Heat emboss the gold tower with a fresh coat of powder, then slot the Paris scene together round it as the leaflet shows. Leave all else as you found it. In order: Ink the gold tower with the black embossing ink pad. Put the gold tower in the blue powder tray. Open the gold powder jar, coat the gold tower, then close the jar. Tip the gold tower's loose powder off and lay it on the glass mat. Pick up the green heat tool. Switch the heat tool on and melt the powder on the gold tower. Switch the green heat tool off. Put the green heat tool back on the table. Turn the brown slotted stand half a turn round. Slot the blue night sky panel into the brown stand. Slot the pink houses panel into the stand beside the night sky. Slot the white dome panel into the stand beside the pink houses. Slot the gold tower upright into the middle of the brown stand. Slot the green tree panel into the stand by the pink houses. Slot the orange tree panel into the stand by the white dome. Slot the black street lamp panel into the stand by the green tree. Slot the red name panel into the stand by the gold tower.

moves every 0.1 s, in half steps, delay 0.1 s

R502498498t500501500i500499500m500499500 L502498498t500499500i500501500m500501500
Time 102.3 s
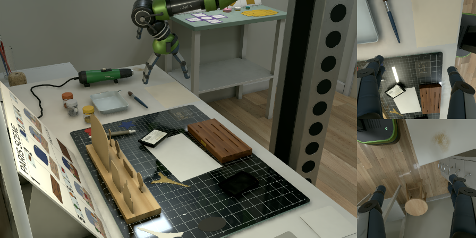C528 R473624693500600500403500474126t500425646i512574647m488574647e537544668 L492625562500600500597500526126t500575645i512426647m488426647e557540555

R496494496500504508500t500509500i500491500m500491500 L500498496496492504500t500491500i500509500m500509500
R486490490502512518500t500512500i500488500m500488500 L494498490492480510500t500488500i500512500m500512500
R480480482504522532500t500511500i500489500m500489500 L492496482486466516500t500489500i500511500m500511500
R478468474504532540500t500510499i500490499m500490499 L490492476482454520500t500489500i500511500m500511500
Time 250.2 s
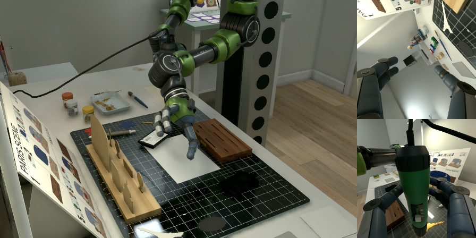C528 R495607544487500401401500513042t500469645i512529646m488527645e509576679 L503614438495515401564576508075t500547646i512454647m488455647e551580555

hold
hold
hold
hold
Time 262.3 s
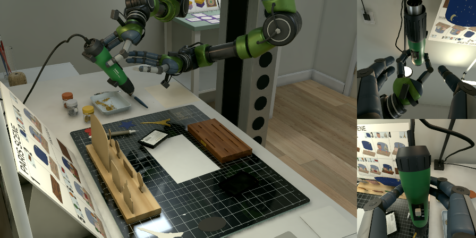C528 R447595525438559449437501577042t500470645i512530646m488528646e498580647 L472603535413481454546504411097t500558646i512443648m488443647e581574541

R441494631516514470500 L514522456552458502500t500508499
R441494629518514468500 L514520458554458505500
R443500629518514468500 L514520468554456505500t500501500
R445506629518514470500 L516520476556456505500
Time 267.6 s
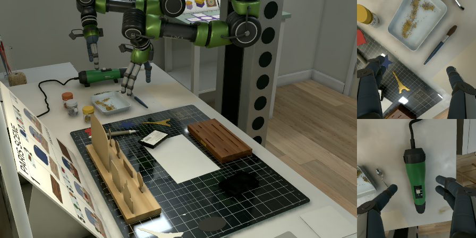C528 R417633623503600501469500595085t500449646i512550648m488550647e495580653 L467632562484599499544508590126t500573646i512428647m488428647e554580556

Ri500516498
Rt500492498
Rt500496499
Rt500498500
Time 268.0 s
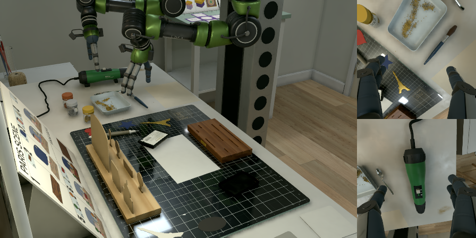C528 R417633623503600501469500595126t500427646i512573647m488573647e495580653 L467632562484599499544508590126t500573646i512428647m488428647e554580556

R506498498t500504500i500496500m500496500
R524498492500496504500t500513500i500488500m500488500
R544498482498490506500t500512500m500488500 L500498502
R560498477498476514500t500511500i500490500m500489500
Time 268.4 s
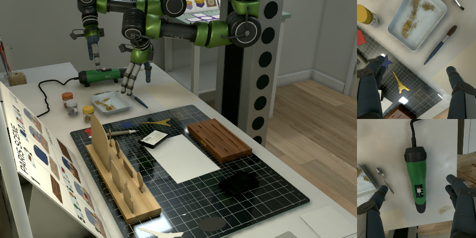C528 R419633622502600501468499595115t500433646i512566647m488566647e496580653 L467632562484599499544508590126t500573646i512428647m488428647e554580556

R566498475496462520500t500507502i500495501m500495501
R564498479496450528500t500502500i500498500m500498500
R558498481494442530500t500507501i500495501m500495501
R552500482494440532500t500518500i500487501m500486501
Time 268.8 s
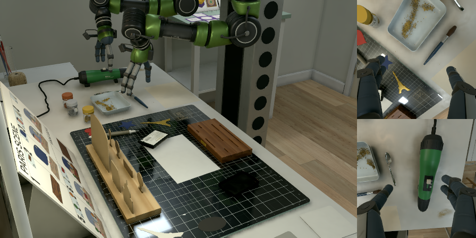C528 R429633618489599498448496585101t500441646i512559647m488558647e508580656 L467632562484599499544508590126t500573646i512428647m488428647e554580556

R550500482494438532500t500501500i500500499m500499500
R552500482494438532500t500494499m500504499
R552498482494438532500 L502500500
R552498482494438532500
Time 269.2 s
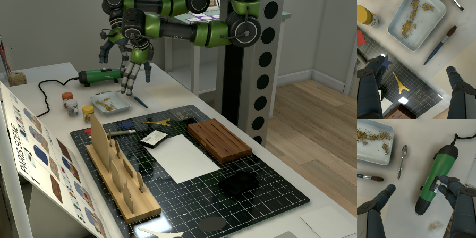C528 R438633615473595487422486561095t500444646i512556647m488555648e519578660 L467632562484599499544508590126t500573646i512428647m488428647e553580556

R552498482494438534500i500501500
R550500484494438534500
R550500484494438534500
R550500484494438532500
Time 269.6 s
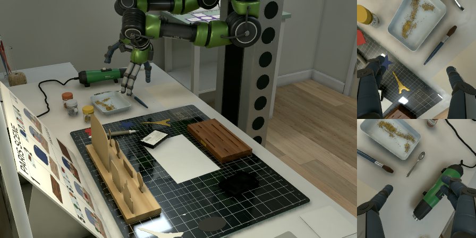C528 R446632611462588472409470530100t500441646i512558647m488558647e529575666 L467632562484599499544508590126t500573646i512428647m488428647e553580556

R550500484496438532500
R548500484496438532500
R548500482494436534500
R548500482494436534500
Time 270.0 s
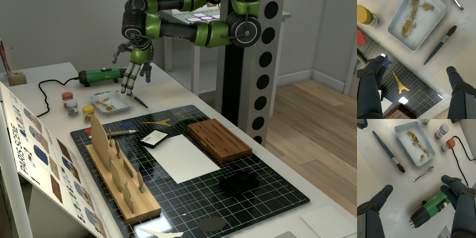C528 R454632608460579454412453497100t500441646i512558647m488558647e537571672 L467632562484599499544508590126t500573646i512428647m488428647e553580556

R548500484494438534500
R548500484494438532500
R548500484494438532500
R546500482494438532500
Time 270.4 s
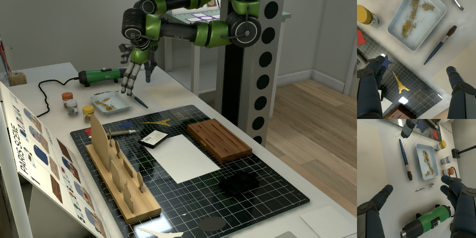C528 R463632605466569437430436468100t500441646i512558647m488558647e541568678 L467632562484599499544508590126t500573646i512428647m488428647e553580556

R546500482494438534500
R546500482494438534500
R546500482496438534500
R546498482496438532500
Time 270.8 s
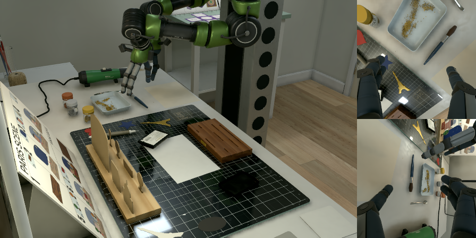C528 R471632601479561424460423450100t500441646i512558647m488558647e543565684 L467632562484599499544508590126t500573646i512428647m488428647e553580556

R546500482496438532500
R544500482494438532500
R544500482494440532500
R538498482494446530500
